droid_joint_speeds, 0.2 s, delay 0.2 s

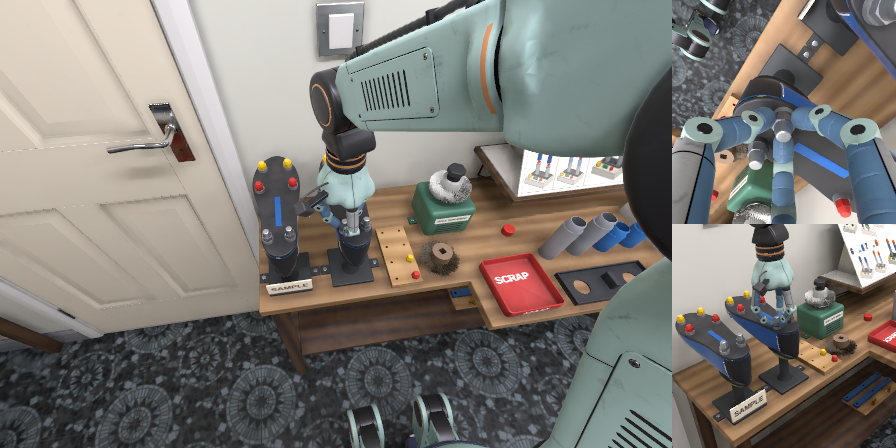R joints -18 5 105 -5 59 14, 397 126 202, 0 -1 -100, 99 11 0, 17, tips 0 -17 146, 14 8 146, -14 7 147. Torso joints 164. Base. Head -9 52. Camera 55 198 647, 61 -10 -79, -16 -99 0

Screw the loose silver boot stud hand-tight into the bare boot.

[0.01, 0.01, -0.02, 0.03, 0.02, -2.20, 0.84, 0.000, 0.000, 0.000, 0.006, 0.002, 0.000, -0.006, 0.002, 0.000, 0.000, 0.000, 0.000, 0.00, 0.00, 0.00]
